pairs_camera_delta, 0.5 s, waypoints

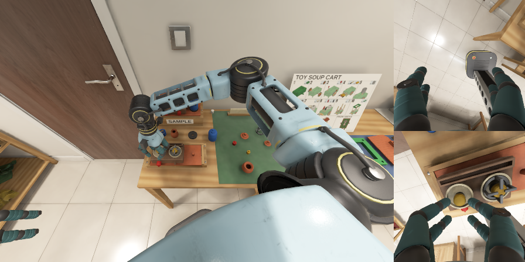R -170 88 544, -4 69 73, 96 22 -15, 29, tips 19 -23 131, 19 23 131, -19 23 131, -19 -23 131. L -404 217 254, 0 61 79, 88 -37 29, 112, tips 19 66 131, 19 -66 131, -19 -66 131, -19 66 131. Base. Head -28 53. Camera 593, 0 -61 -80

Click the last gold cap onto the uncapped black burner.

R: position x=+1 y=+3 z=+3 grip=-10 thumb thumb_x=+0 thumb_y=+5 thumb_z=+0 index index_x=+0 index_y=-5 index_z=+0 middle middle_x=+0 middle_y=-5 middle_z=+0 ring ring_x=+0 ring_y=+5 ring_z=+0 | L: position x=+0 y=+0 z=+0 rotation rx=+0.0 ry=-0.1 rz=+0.1 | base forward=+0 left=+0 turn_left=+0.0
